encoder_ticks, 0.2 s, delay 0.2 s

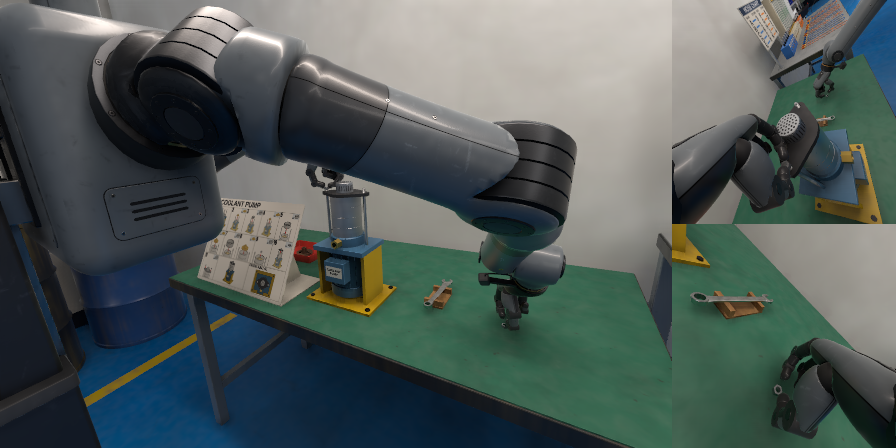R joints 41 60 -70 69 88 -21 -11, 626 -390 14, 0 0 -100, 93 37 0, 8, tips 17 29 108, 25 64 109, 6 43 75, -13 40 67. L joints 43 45 -33 114 64 -77 6, 573 72 316, 1 0 -100, -61 79 0, 1, tips 17 -33 108, 25 -56 110, 6 -45 63, -14 -43 56. Torso joints 681. Base. Camera -94 -499 456, 74 61 -27, 62 -78 -8
2512,2736,1255,2838,3050,1808,1924,8,17,29,108,25,64,109,6,43,75,-13,40,67,2541,2560,1673,3342,2773,1172,2116,1,17,-33,108,25,-56,110,6,-45,63,-14,-43,56,681,0,0,2048

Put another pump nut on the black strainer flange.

2509,2715,1258,2810,3058,1811,1905,8,17,28,108,25,63,109,6,44,74,-13,40,67,2542,2559,1672,3338,2773,1173,2111,0,19,-43,104,25,-47,104,6,-45,64,-13,-43,56,680,0,0,2048
